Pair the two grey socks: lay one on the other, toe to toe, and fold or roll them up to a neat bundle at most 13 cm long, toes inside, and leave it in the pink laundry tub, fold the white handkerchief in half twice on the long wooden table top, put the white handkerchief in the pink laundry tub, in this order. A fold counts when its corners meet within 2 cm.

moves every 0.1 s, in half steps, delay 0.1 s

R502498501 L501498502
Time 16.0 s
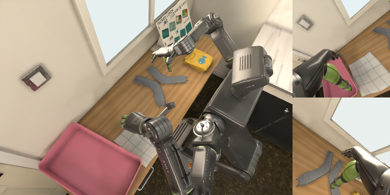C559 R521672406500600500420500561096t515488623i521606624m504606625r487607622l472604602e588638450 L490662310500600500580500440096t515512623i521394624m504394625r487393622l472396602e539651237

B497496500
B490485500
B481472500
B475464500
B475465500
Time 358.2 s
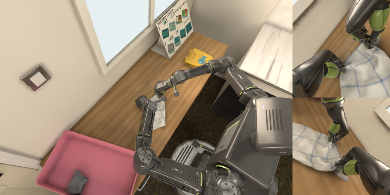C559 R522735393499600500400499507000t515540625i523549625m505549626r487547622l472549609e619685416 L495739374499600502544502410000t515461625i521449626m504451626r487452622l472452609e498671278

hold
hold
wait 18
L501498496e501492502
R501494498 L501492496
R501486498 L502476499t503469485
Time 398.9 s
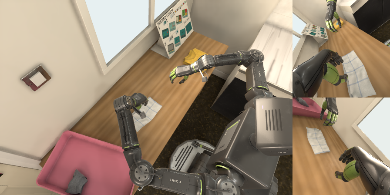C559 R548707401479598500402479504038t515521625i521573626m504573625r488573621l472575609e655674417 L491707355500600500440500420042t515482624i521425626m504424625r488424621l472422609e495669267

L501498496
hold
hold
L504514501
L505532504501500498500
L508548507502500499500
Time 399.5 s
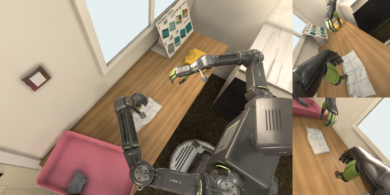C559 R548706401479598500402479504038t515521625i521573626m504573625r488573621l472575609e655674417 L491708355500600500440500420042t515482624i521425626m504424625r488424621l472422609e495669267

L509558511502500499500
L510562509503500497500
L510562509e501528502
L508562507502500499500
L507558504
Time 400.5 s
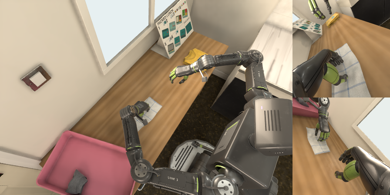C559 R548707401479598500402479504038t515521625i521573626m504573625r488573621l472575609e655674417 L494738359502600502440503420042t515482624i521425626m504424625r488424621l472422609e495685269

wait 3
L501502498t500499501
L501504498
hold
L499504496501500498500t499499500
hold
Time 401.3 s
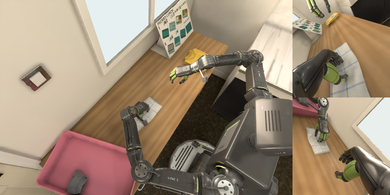C559 R548707401479598500402479504038t515521625i521573626m504573625r488573621l472575609e655674417 L495740359502600503440504420042t515482625i521425626m504424625r488424621l472422609e496686269

L501506498
Lt499494500i500505500m500505500r500504500l500506500
Lt500495500
Lt500494500i500506500m500505500r500505500l500506500
Lt500494500i500506500m500505500r500504500l500505500
Li500506500m500505500r500504500l500505500
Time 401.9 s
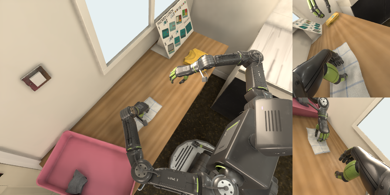C559 R548707401479598500402479504038t515521625i521573626m504573625r488573621l472575609e655674417 L494740359502600503440504420034t515478625i521430626m504429625r488429621l472428609e496686269

Lt500494500i500506500m500505500r500504500l500505500
Lt500494500i500506500m500505500r500504500l500505500
Lt500493500i500506500m500505500r500504500l500505500
Lt500493500i500506500m500505500r500504500l501505500
Lt501493500i500506500m500505500r500504500l501505500
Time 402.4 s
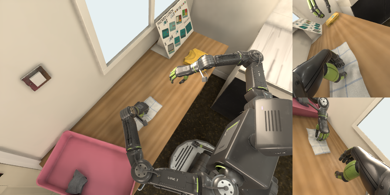C559 R548707401479598500402479504038t515521625i521573626m504573625r488573621l472575609e655674417 L494740359502600503440504420019t514472625i521440626m504437625r488435621l472436609e496686269

Lt501492499i500506500m500505500r499504500l500504500
Lt501492499i500507500m500506500r499504500l500504500
Lt500492499i500507499m500506500r500504500l500504500
Li500507499m500506500r500505500l500504500
Lt500495500m500506500r500505500l500505500
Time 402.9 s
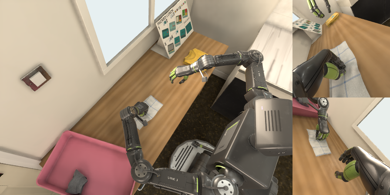C559 R548707401479598500402479504038t515521625i521573626m504573625r488573621l472575609e655674417 L494740359503600503440504420000t515463625i521449626m504446626r487441621l472443609e496687269

Lt500494500m500506499r500505500l500505500
Lt500493499r500505500l500505500
Lt501492499r500505500
Lt501492497i499502499r500506500
Lt502481493i499508497m500505498
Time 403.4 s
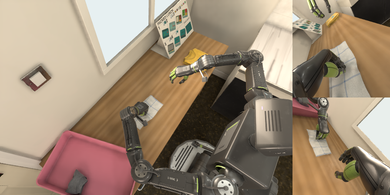C559 R548707401479598500402479504038t515521625i521573626m504573625r488573621l472575609e655674417 L494740359503600503440504420000t514460626i521450625m504452625r487449622l472450609e496687269

Lt504472487i498514494m501508496
Lt504471486i498516493
Lm501507496
hold
L501500496
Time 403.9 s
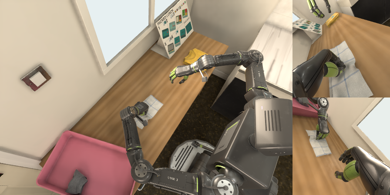C559 R548707401479598500402479504038t515521625i521573626m504573625r488573621l472575609e655674417 L494740359503600504440504420000t515454624i522449626m505454625r487453622l472451609e496687269

L501490496
L501476496498500501500
L501460496497500503500
L501454496497500503500
L501454498497500503500
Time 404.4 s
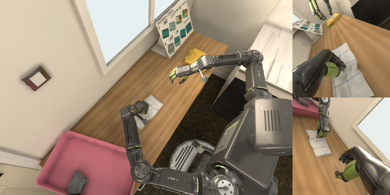C559 R548707401479598500402479504038t515521625i521573626m504573625r488573621l472575609e655674417 L495734359501600502440502420000t515454623i523449626m504454625r487453622l472451609e495684268

L501460498t501497499i498504498m500498500r500496500l500496500
L502476499t500500499i499503499m499497500
Lt500500499i499503499m499497500
L501498498t500500499i500502499
Lt500498499i499503499
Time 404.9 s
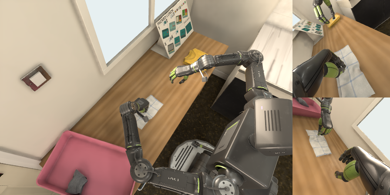C559 R548707401479598500402479504038t515521625i521573626m504573625r488573621l472575609e655674417 L495728359500600501440501420000t515456623i522448626m504451625r487450622l472447609e495680269

L501500498i500502499r500499500
L505506504t500504500i500496500m499493501r500493501l499494501
L510512509t500517501i501485501m500487501r500486501l499486501
L511518512501500498500t500526501i500476501m501480501r500475501l501481501
L509518511502500499500i499484500m501485500r500482499l501484500e503506511
L508520509i499489499m501486500r500489499
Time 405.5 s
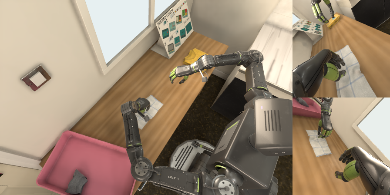C559 R548707401479598500402479504038t515521625i521573626m504573625r488573621l472575609e655674417 L496731361501600501440501420021t514471624i523434627m503437626r487435623l471434610e496682271

L507520504l500493499
L504522501
L502524501t501500500i499500499m500499499
L502522499
L501518498
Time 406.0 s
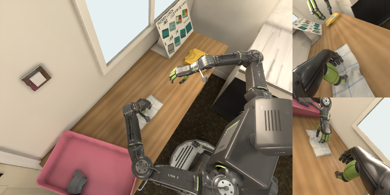C559 R548707401479598500402479504038t515521625i521573626m504573625r488573621l472575609e655674417 L497737363501600501440502420045t514483624i521424626m504424626r487424622l472421609e496685272

L501510498
L501502498
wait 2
Lt500495500i500504500m500504500r500505500l501505500
hold
Lm500504500r500505500l500505500
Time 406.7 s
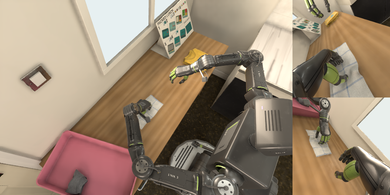C559 R548707401479598500402479504038t515521625i521573626m504573625r488573621l472575609e655674417 L497740363501600501440502420043t515483624i521425625m504425625r487425622l472422609e497686272

Lt500495500i500504500m500504500r500505500l500504500
Lm500504500r500505500l500505500
Lt500496500i500504500m500504500r500505500l500505500
Lt500495500i500504500m500504500r500505500l500505500
Lt500495500m500504500r500505500l500505500
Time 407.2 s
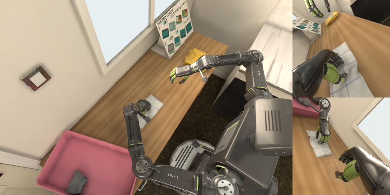C559 R548707401479598500402479504038t515521625i521573626m504573625r488573621l472575609e655674417 L497740363501600501440502420031t515477624i521431625m504432625r487434622l472431609e497686272

Lt500495500i500504500m500504500r500506500l500505500
Lt500495500i500504500m500504500r500506500l500505500
L501502498501500498500t500495500m500504501r500506500l500506500
Lt500494499i500504500m500504500r500506500l500506500
Lt500494500i500504500m500505500r500506500l500506500
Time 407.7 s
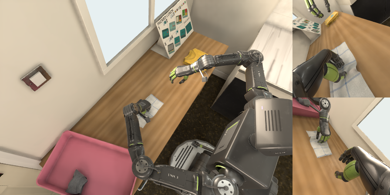C559 R548707401479598500402479504038t515521625i521573626m504573625r488573621l472575609e655674417 L497740363501600502440502420019t515471625i521437625m504438625r487442622l472439609e497686272

Lt500495500i500504500m500506500r500506500l500506500
Lt500496500i500504500r500506500l500506500
Lt500494500i500504500m500505500r500505500l501506500
Li500504500m500506500
Lt500494500i500504500m500506500
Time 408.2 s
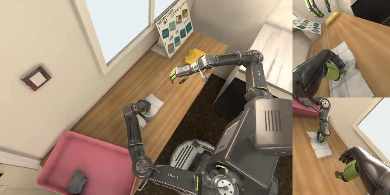C559 R548707401479598500402479504038t515521625i521573626m504573625r488573621l472575609e655674417 L497740363501600502440502420006t515465625i521443625m504445626r487452622l472448610e497686272

Lt501493499i500505500m500506499
L501502496t501493499i500505500m500505499
Lt501495499i500506499
Lt501496499m500502499
Lt502485495i500508497m500505497
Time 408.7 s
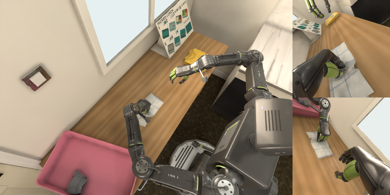C559 R548707401479598500402479504038t515521625i521573626m504573625r488573621l472575609e655674417 L498739363501600502440502420000t514462625i521447626m504450627r487453622l473451610e497686272

Lt503474490i499513495m501508496
Lt504467485i498517493m501510495
Li498517492
Lt503467485m501510495
Lt504476488
hold
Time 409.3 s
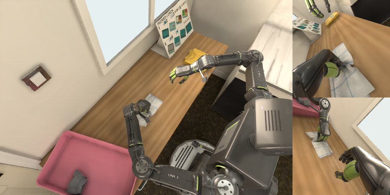C559 R548707401479598500402479504038t515521625i521573626m504573625r488573621l472575609e655674417 L497740363501600502440502420000t514454623i519448626m504454624r487453622l473451610e497686272

hold
Li501519492
hold
hold
hold
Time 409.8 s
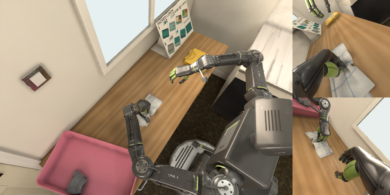C559 R548707401479598500402479504038t515521625i521573626m504573625r488573621l472575609e655674417 L497740363501600502440502420000t515453623i523449626m505454624r487453622l473451610e497686272

Li496516493
Lt503482491i496512494m500502498r500497500l499498500
Lt501502499i499497500m499492501r500489501l497488501
Lt500525502i501484500m499472502r498475501l498475501
L501502498t500531503i500480500m499471504r499474500l501474500
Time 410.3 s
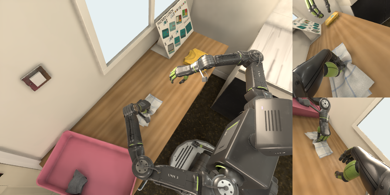C559 R548707401479598500402479504038t515521625i521573626m504573625r488573621l472575609e655674417 L497740363502600502440502420000t515451622i522445626m505454623r487449622l472447610e497686272

Lt500529503i499481499m500479502r501482499l502483499
Lt500518501i499481498m500486500r502491499l502492498
Lt500514500i500491499m500490499
Lt500511499i500498500m500495499
Lt500509499m500500499l500499500
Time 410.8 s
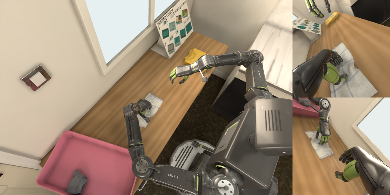C559 R548707401479598500402479504038t515521625i521573626m504573625r488573621l472575609e655674417 L498740363501600502440502420046t515481624i521419625m504422626r488422622l473421609e497686272

Lm500502500
Lt501501500m500500501r500503500l500503500
Lt501490500i500503500m500501500r500504500l500504500
Lt502481498i500507499m500503499
Lt502477497i500509499m500505499
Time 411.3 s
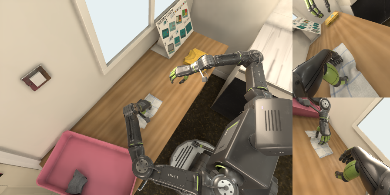C559 R548707401479598500402479504038t515521625i521573626m504573625r488573621l472575609e655674417 L497740363501600501440502420049t515486623i521422625m504421626r488424622l472423609e497686272

Lt501486498m500505499r500503500l500503500
Lt500496500m500504500r500505500l500505500
Lt499503501m500503500r500506500l500506500
Lt499505502i500500501
Lt499505502r500503500l500503500
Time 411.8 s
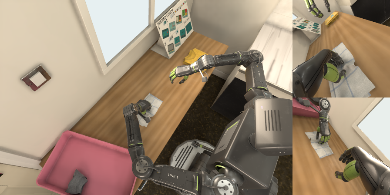C559 R548707401479598500402479504038t515521625i521573626m504573625r488573621l472575609e655674417 L497740363502600502440502420023t516467622i521431624m504427624r488430622l472428609e497686272

Lt499505502i500499501m500501501
Lm500501501r500502500l500502500
L501496498r500501500
L501486498t500509501i500495500m500496500r500494500l500496501
L501476498t500517501i500488500m500488500r500488500l500486501
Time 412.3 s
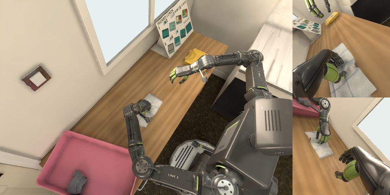C559 R548707401479598500402479504038t515521625i521573626m504573625r488573621l472575609e655674417 L497740363501600501440502420028t515472624i521430625m504429625r488434622l472432609e497686272

L501470496t500519500i500485500m500485500r500483500l500483501
L502472499i500489500r500485499l501488500
L508482507499500502500l501494499
L514492515l500497499
L516500517498500501500r500499500l500497499e506490523
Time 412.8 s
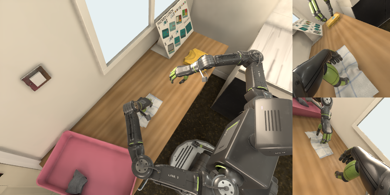C559 R548707401479598500402479504038t515521625i521573626m504573625r488573621l472575609e655674417 L499734364501600501440502420063t515492624i521414626m504414625r488413621l473414610e496684273

L513506514l499496499
L507514506
L502520501l500498499
L499518498
L501514498
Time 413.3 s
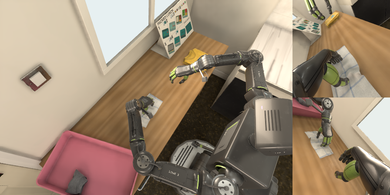C559 R548707401479598500402479504038t515521625i521573626m504573625r488573621l472575609e655674417 L501738367500600500440500420064t515493624i521414626m504413625r488413621l472411609e497684276

L501512498
L501508498
hold
hold
Lt500490500i500508500m500508500r500509500l500510500
L501502496t500487500i500511500m500512500r500512500l500513500
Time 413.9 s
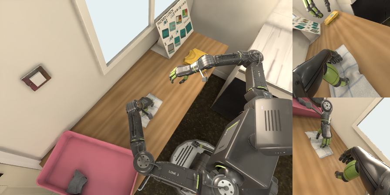C559 R548707401479598500402479504038t515521625i521573626m504573625r488573621l472575609e655674417 L500740367500600500440500420064t515493624i521414626m504413625r488413621l473410609e498685277

Lt500487500i500511500m500512500r500512500l500512500
Lt501499500i500501500m500501500r500505500l500504500
Lt501488498i500506499m500502499r500505500l500504500
Lt502477495i500512497m500506498r500504500l500503500
Lt503472493i500515497m500508498
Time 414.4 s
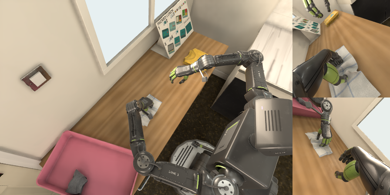C559 R548707401479598500402479504038t515521625i521573626m504573625r488573621l472575609e655674417 L500740367500600500440500420043t515482624i521425625m504424625r488426621l473425609e498685276

Lt502479494i500513498m500508499r500504500l500504500
Lt501490498m500507500r500506500l500506500
Lt499501502i500503500r500507500l500507500
Lt499506503i500501500r500507500l500507500
Lt499508504i500500501m500501501r500506500l500506500
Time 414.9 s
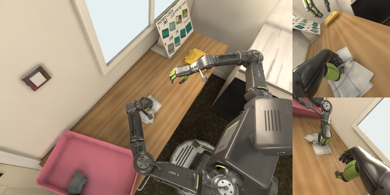C559 R548707401479598500402479504038t515521625i521573626m504573625r488573621l472575609e655674417 L501740367500600500440500420003t517456619i521440623m504436624r488434622l472433609e498686276

Lt499508503i500499501
Lt499507502r500503500l500502500
Li500499501m500501501r500502500l500502500
Lt500505502
hold
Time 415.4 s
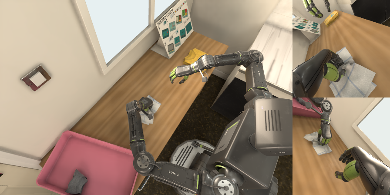C559 R548707401479598500402479504038t515521625i521573626m504573625r488573621l472575609e655674417 L501740367500600500440501420011t515465622i521439625m504437625r488441622l472439609e498686276

Lr500501500l500501500
Lt500502501i500501500m500501500r500502500l500501500
L499504498t501494499i500505499m500503499l500501500
L501506498t502484495i500510497m500506498l500501500
Lt502477490i499513495m500507497r500501500l500501500
Lt502480491i499512496m500507498r500502500l500502500
hold
